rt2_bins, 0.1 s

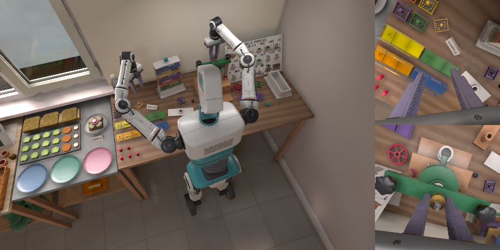R 569 -263 339, 0 0 -100, -5 100 0, 30. L 538 293 308, 0 0 -100, 56 -83 0, 53. Base. Camera -533 294 1391, 52 -15 -84, -36 -93 -5

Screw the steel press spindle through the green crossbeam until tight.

0 128 128 126 128 128 128 207 128 128 128 128 128 128 150 128 128 128
